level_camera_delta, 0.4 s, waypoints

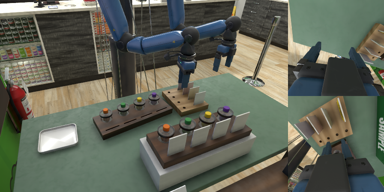R 192 465 794, -1 100 0, 18 0 -98, 34. L 430 454 954, 0 100 0, -83 0 -56, 94. Base. Camera 1466, 1 56 83, 100 -1 0

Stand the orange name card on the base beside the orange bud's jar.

R563514526500475499500 L500500500 B500500500
